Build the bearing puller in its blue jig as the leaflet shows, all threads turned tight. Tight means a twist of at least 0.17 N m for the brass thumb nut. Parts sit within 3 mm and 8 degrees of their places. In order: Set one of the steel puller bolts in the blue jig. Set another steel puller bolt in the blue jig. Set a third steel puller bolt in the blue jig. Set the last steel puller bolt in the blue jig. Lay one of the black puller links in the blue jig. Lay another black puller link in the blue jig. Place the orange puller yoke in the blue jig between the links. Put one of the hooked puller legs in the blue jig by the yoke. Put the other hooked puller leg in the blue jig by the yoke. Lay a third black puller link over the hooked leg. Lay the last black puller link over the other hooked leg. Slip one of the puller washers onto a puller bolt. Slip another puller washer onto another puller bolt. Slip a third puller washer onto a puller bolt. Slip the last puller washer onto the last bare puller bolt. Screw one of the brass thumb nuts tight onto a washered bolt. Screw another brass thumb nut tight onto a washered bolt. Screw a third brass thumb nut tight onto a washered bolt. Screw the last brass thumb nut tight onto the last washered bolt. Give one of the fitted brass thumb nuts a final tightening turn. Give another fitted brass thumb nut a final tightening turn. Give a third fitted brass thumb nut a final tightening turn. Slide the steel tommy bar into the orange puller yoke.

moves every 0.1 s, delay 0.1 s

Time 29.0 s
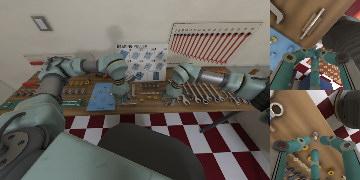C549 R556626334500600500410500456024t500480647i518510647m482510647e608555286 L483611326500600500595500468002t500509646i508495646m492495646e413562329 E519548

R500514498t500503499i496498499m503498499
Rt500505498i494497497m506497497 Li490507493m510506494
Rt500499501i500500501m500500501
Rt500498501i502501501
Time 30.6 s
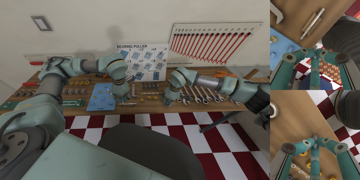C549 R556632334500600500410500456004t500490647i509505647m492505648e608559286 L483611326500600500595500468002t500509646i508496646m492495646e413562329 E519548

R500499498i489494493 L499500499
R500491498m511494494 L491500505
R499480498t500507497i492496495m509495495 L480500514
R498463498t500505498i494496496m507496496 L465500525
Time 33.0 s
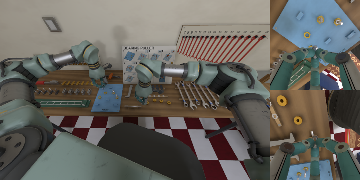C549 R512617329499600501431500427003t500490646i509505646m492504647e578550299 L444610356499600500595501468002t500509646i508496646m492495646e388556313 E519548

R496501499500500499500 B533553560
L498499497 B534555562
B533553561
B530548556
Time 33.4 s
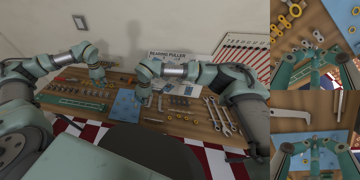C549 R512617327500600500431500427003t500490646i509505646m492504647e581549295 L445611354500600500595500468002t500509646i508496646m492495646e391556310 E519548

B525541547
B520531536
B513520523
hold
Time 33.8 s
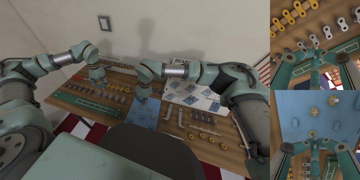C549 R514617326500600500431500427003t500490646i509505646m492504647e581549297 L446611354501600500595499468002t500509646i508496646m492495646e390555310 E519548

hold
hold
hold
hold
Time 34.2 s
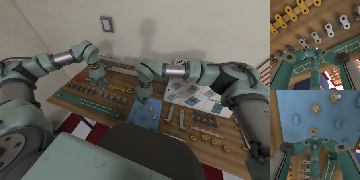C549 R513616327499600501431500428003t500490646i509505646m492504647e578549301 L445610355500600500595500467002t500509646i508496646m492495646e386555312 E519548

hold
hold
hold
hold
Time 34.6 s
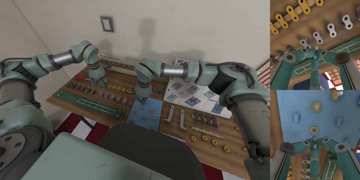C549 R513617327500600500431500427003t500490646i509505646m492504647e578549300 L445611355500600500595500468002t500509646i508496646m492495646e387556311 E519548

hold
hold
hold
R500506499500497500500
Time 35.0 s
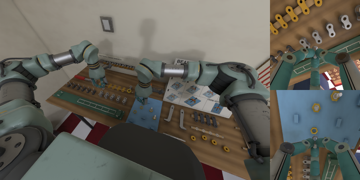C549 R513617328500600500431500427003t500490646i509505646m492504647e578549301 L445611355500600500595500468002t500509646i508496646m492495646e387556311 E519548

R501512499499494501500t500506496i494496496
R501518500499491501500
R501520500499490501500
R500520501499490501500
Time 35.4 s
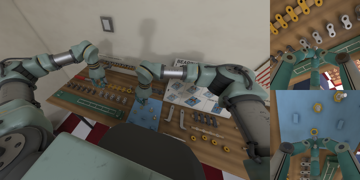C549 R513620328499600499436499423003t500490646i509505646m492504646e578551301 L445611355500600500595500468002t500509646i508496646m492495646e387556311 E519548

R499518500499490501500 Li491506494
R499513500
R500507499500496501500
hold
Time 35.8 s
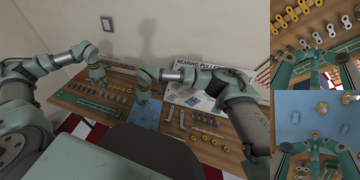C549 R513626329498600498443497418003t500490645i509505646m493504646e577554301 L445611355500600500595500468002t500509646i508496646m492495646e387556311 E519548

hold
hold
R500500498
R500500498500501500500
R500501498499506501500
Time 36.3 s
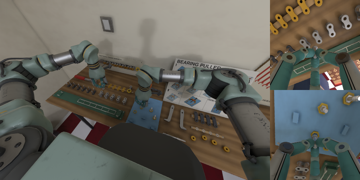C549 R513626329498600498444497417003t500490645i509505646m493504646e577555301 L445611355500600500595500468002t500509646i508496646m492495646e387556311 E519548

R499503498499511502500
R500506498499511502500
R500510498
R500511498
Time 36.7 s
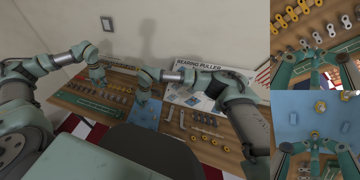C549 R512627329496600497437496423003t500490645i509505646m493504646e578557300 L445611355500600500595500468002t500509646i508496646m492495646e387556311 E519548

R500510498
hold
hold
hold
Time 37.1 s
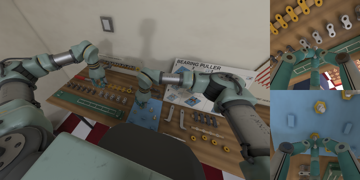C549 R512630329496600497436495424003t500490645i509505646m493504646e578559300 L445611355500600500595500468002t500509646i508496646m492495646e387556311 E519548

hold
Rt500504498i495497497m505497497
Rt500501499i498499499m502499499
Rt500499500i501500500m499500500
Rt500498500i502501500m498501500
Rt500497500i503502500m497502500
Rt500496500i504502500m496502500
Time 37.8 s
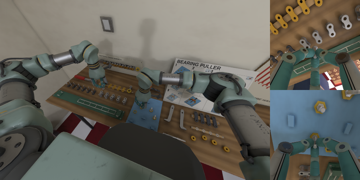C549 R512630329496600497436495424006t500489646i510505646m491505647e578559300 L445611355500600500595500468002t500509646i508496646m492495646e387556311 E519548

Rt500494500i505503500m493505500
Rt500495501
Rt500496501i503502501
Lt500491495
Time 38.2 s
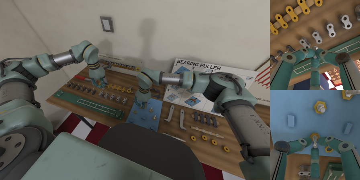C549 R512630329496600497436495424018t500483646i515508646m486508647e578559300 L445611355500600500595500468002t500509646i508496646m492495646e387556311 E519548

hold
Ri501501500
R501498498 L503500497500501500500
R500488498501500498500 L512501491500506500500
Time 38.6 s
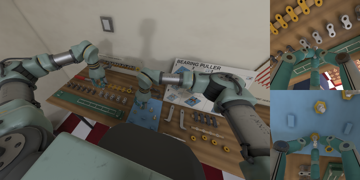C549 R512630329496600497436495424022t500481647i516509647m484510647e578559300 L445611355500600500595500468002t500509646i508496646m492495646e387556311 E519548

R503476497503498496500 L525502483500512500500
R519470492503488496500 L542504472500521500500
R540470486502475497500 L556506463500528500500
R562478480501463499500 L566507457500533500500
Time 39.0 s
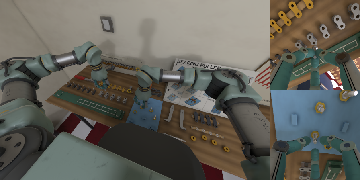C549 R513624328499600499438499422022t500481647i517510647m484510647e578554300 L451611351500600500591500458002t500509646i508496646m492495646e389556313 E519548

R575486476500454500500 L572507454500535500500
R582492473500450500500 L573507453500535500500
R583495472500448500500 L572508453500536500500
R583495472500448500500 L570508453500536500500
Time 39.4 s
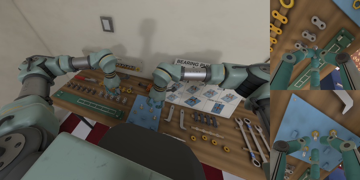C549 R534619323500600500477500403022t500481647i517510647m484510647e597545293 L472614338500600500570500429002t500509646i508496646m492495646e402558324 E519548

R583496472500448500500 L568508455500534500500
R583496473500448499500 L559506461500529500500
R581496473500449499500 L547505468500523500500
R570497476500455499500 L530503479500515499500
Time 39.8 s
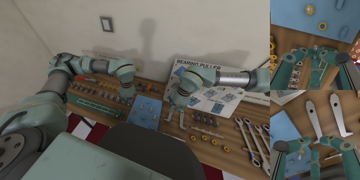C549 R560617315499600500532501405022t500481647i517510647m484510647e618539277 L493616325499600500539501408002t500509646i508496646m492495646e424559334 E519548

R556497480499464500500
R534498487499476500500
R517499493
hold
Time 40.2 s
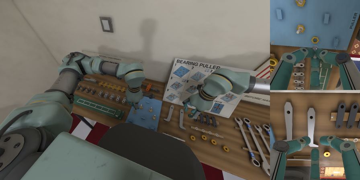C549 R579616309499600500568501427022t500481647i517510647m484510647e629536261 L500617321500600501527501404002t500509646i508496646m492495646e432560337 E519548

hold
hold
hold
hold
hold
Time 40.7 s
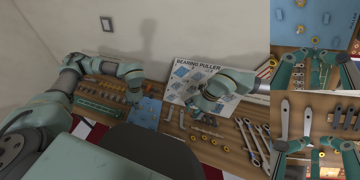C549 R581616308500600500572500430022t500481647i517510647m484510647e630536260 L501617321500600500527500404002t500509646i508496646m492495646e432560336 E519548

R498500499
hold
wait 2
L499506498500497500500e501511499
L499512498500493500500
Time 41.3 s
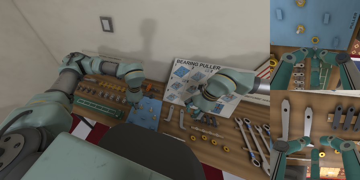C549 R581616309500600500572500430022t500481647i517510647m484510647e630536260 L501617321500600500527500404002t500509646i508496646m492495646e432560336 E519548

L499518498500489500500
L499520498500488499500
L499520498500488499500
L499519498501489499500
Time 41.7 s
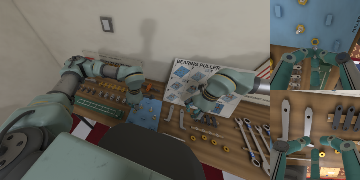C549 R581616309500600500572500430022t500481647i517510647m484510647e630536260 L500621320500600500535500407002t500509646i508496646m492495646e432564336 E519548

L499513498501492499500
hold
L499503498500498500500
hold
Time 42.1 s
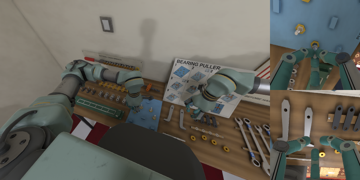C549 R581616309500600500572500430022t500481647i517510647m484510647e630536260 L500626320501600501544500410002t500509646i508496646m492495646e431568335 E519548

hold
hold
L500505499500502500500
L500510499500504500500
L500512499
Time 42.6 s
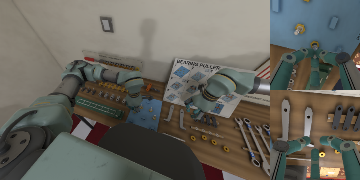C549 R581616309500600500572500430022t500481647i517510647m484510647e630536260 L500626320501600501545500411002t500509646i508496646m492495646e431569335 E519548

L500511499
L500507499
hold
L500502498i490505495m510505495
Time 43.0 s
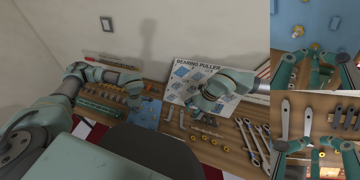C549 R581616309500600500572500430022t500481647i517510647m484510647e630536260 L500630321501600501542500409002t500509646i508496646m492495646e431570335 E519548

hold
hold
hold
E498500
E482498
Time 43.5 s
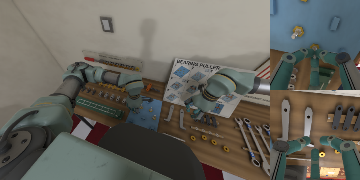C549 R581616309500600500572500430022t500481647i517510647m484510647e630536260 L500630320501600501542500409002t500509646i508495646m492495646e431571335 E519548

E455494
E431491
E426490
E444492
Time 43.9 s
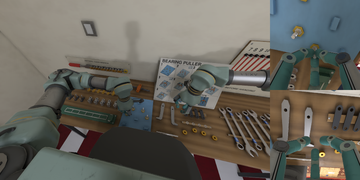C548 R566617321500600500583500444022t500481647i517510647m484510647e622536282 L484630318501600501558500418002t500509646i508495646m492495646e413571320 E509547

hold
hold
hold
Lt500493496i490507494m510506494
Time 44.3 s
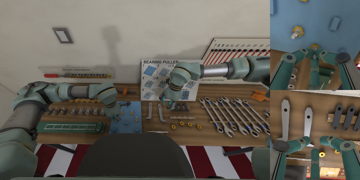C546 R551617329500600500590500457022t500481647i517510647m484510647e613537299 L471631314501600501569500428002t500509646i508495646m492495646e401571305 E500546

hold
hold
hold
Rt500493502i505503502m494503502
Rt500475506i521512506m478512506
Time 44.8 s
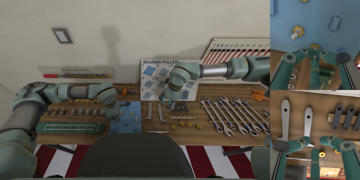C546 R551617329500600500591500457023t500481647i517510647m483510647e613537300 L471631314501600501569500428002t500509646i508495646m492495646e401572305 E500546

Rt500454504i540523504m460523504
Rt500447498i547527498m453527498
Ri537521494m463521494
Rt500478495
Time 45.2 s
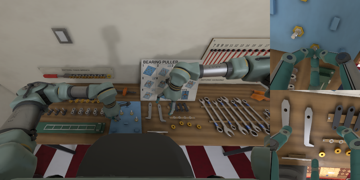C546 R551617329500600500591500457117t500432651i557533651m443533651e613537300 L471631314501600501569500428002t500509646i508495646m492495646e401572305 E500546

Rt500490497i509505497m491505497
hold
hold
R512502501500496500500t500504500i498499500m502499500 Lt500493497i491505495m508505495
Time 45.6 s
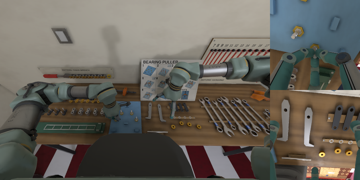C546 R551617329500600500590500457142t500417646i571541647m429541647e613537300 L471631314501600501569500428002t500509646i508495646m492495646e401572305 E500546

R526503504500492500500t500514500i490495500m510495500 Lt500497499i496502498m503502498
R547504509501487500500i490494500m510494500 Lt500501500i501500500m499500500
R562505512501483500500t500511500i490495500m509495500 L500499498t500502500i502499500m498499500
R574507514500479500500t500507500i491495500m509495500 L500491498t500503500i503498500m498498500
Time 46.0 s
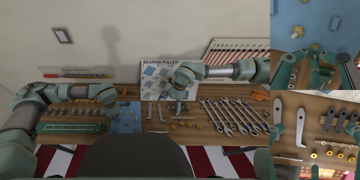C546 R560618332500600500594500466126t500429647i562536647m438536647e617537296 L471631314501600501569500428005t500510646i509495647m491495646e401571305 E500546

R578507515500478500500t500505500i490495500m509495500 L501482499t500504500i503498500m497498500
R578510515500477500500t500505500i491495500m509495500 L501473499499500501500t500507500i507496500m494496500
R573514514501479500500t500505500i491495500m509495500 L501470500m494497500
R556521510501483500500t500507500i491494500m509495500 L500477499
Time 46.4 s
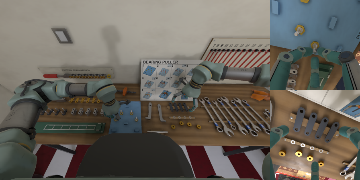C546 R583620337499600500599501488106t500436647i551530647m448530647e628539285 L471625314500600500569500428015t500516646i513492646m487492646e401569306 E500546

R536526505500489500500t500508500i491494500m509494500 Lt500502500
R518522501t500508500i490494500m510494500
Rt500508500i490494496m510494497
R501505499t500508499i490494491m510494492
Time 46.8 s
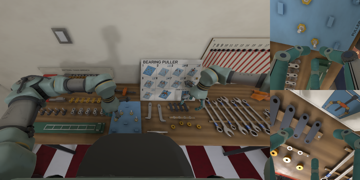C546 R595627340499600499600501500084t500445647i541523647m459524647e631543281 L471621314500600500569500428022t500519646i517490647m484491646e401564307 E500546

Rt500508500i490494488m510494488
Rt500511495i490495489m510494488
Rt500512492i490495493m510495492
Rt500512489i497498497m504498497
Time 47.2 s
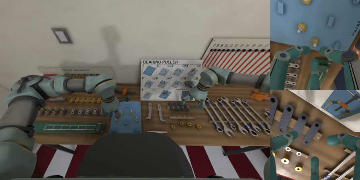C546 R596628340499600500600501501056t500457644i528516634m472516635e632543281 L471621314500600500569500428022t500519646i517490647m484491646e401564307 E500546

Rt500512490i497498499m503499499
Rt500510494i497498500m503498500
Rt500507497 L498501499
Rt500500502i498499499m502498499
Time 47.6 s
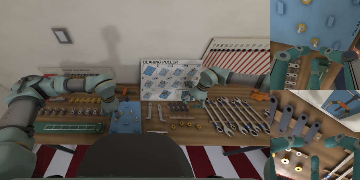C546 R595628340499600500600501501039t500471633i523513633m476514633e632543281 L471621314500600500569500428022t500519646i517490647m484491646e401564307 E500546

Rt500497502i495497498m505497498
Rt500499499i500500499m501500500
Rt500504498i501500501
Ri502501501m498501501 L500500498
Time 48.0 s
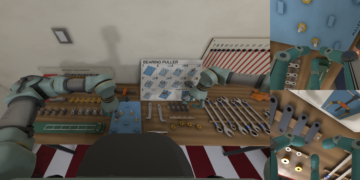C546 R595628340499600500600501501035t500471634i520512632m480512632e632543281 L471621315500600500569500428022t500519646i517490647m484491646e401564306 E500546

hold
R498506498
R496517498
R495527498500501500500
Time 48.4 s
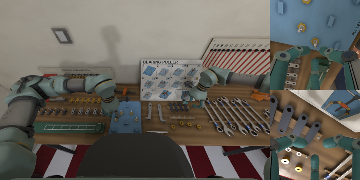C546 R595629340499600500600501501035t500474633i522512632m478513633e631543281 L471621315500600500569500428022t500519646i517490647m484491646e401564307 E500546

R495533498
R496530498
R498522498e489512516
R499513498e490508514
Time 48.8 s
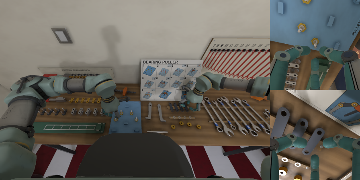C546 R594638340499600499600501500035t500474633i522512632m478513633e630548283 L471621315500600500569500428022t500519646i517490647m484491646e401564306 E500546

Re491503512
hold
R500503498500500499500
hold
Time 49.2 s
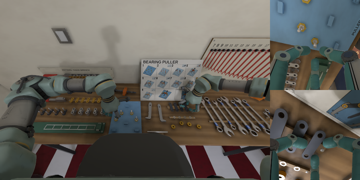C546 R594640340498600500600502500034t500476632i522512632m478513633e630548284 L471621315500600500569500428022t500519646i517490647m484491646e401564307 E500546

Rt500498501
R500502497t500498502
hold
Rt500497502
Rt500503502i496498500m504498500
hold
Rt500504501i496498500m504498500
Rt500503501i496498500m504498500
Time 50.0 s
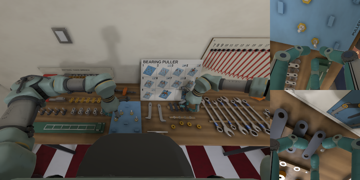C546 R594640340498600500600502500029t500478632i520511633m480511633e630548284 L471620315500600500569500428022t500519646i517490647m484491646e401564307 E500546

Rt500498501i500499500m504497500
Rm504497500
Rt500500499i498498498m502498498
Ri497498498
L495500505500494500500
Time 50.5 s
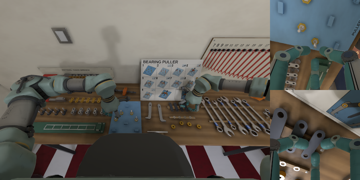C546 R594640340499600500600501500025t500478632i518510632m484510633e630548284 L471620315500600500569500428022t500519646i517490647m484491646e401564307 E500546

R500500498 L486499515500484500500
L476498528500471500500
R500499498 L467497539500460500500
R499498498 L461496546500454500500e482505487
